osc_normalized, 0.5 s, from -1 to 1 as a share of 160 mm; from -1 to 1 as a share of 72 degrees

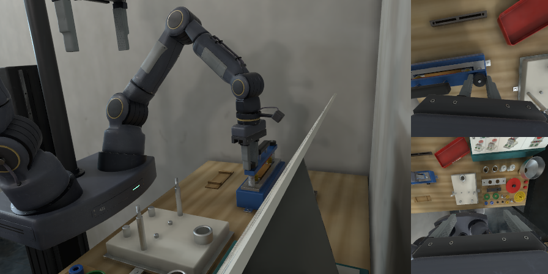R 360 -182 478, 0 0 -100, 0 -100 0, 110. L 498 192 135, 0 0 -100, -24 -97 0, 29. Base. Camera 764 -595 445, -44 86 -26, 90 44 -7

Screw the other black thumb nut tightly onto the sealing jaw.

[0.000, 0.000, 0.000, 0.000, 0.000, 0.000, -1.00, -0.005, 0.000, -0.002, -0.001, 0.000, -0.821, 0.66, 0.000, 0.000, 0.000]
